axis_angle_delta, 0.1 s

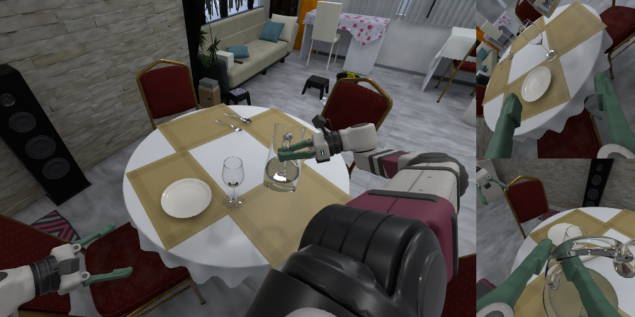R 296 -570 317, 80 47 -37, 40 -88 -25, 12. L 494 -129 230, -17 -88 -44, -88 34 -34, 100. Camera 101 -73 773, 43 -60 -67, -81 -58 0

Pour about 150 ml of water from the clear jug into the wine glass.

right position: 0.8 3.4 0.3; rotation: 0.67 0.14 0.73 5.3; gripper: 0.0
left position: -0.1 0.2 0.1; rotation: -0.91 -0.41 -0.08 0.2
